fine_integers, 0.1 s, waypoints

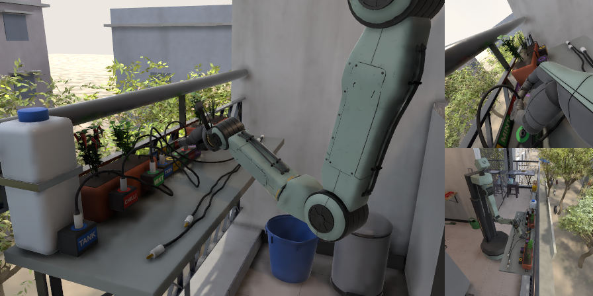R 717 -75 62, 85 31 -43, 34 -94 0, 0, tips 24 45 127, 25 65 130, 8 54 75, -13 52 67. Base. Camera -155 613 371, 68 -68 -28, -70 -71 0
71737,-7517,6223,-24722,-4256,-15604,0,2413,4549,12710,2504,6459,13029,836,5436,7531,-1332,5202,6694,0,0,0

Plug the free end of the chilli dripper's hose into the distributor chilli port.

71699,-7580,6830,-24626,-4279,-15656,1,2357,5053,12424,2589,6063,12649,837,5338,8127,-1332,5005,7292,1,0,-4
